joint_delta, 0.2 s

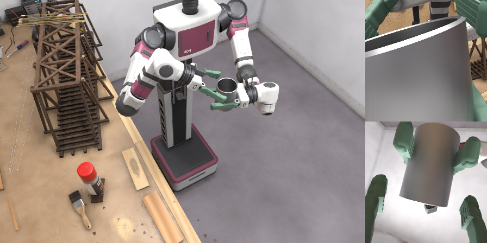R joints 51 51 132 95 -83 14, 449 -114 497, 36 79 -50, -91 42 0, 100. L joints 57 -6 59 -86 89 -68, 445 -133 439, -34 -94 0, -94 34 0, 54. Torso joints 930. Camera 989 -559 1216, -52 29 -80, 49 87 0

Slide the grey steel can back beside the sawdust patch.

R502412503434439507500 L500499502498500502491
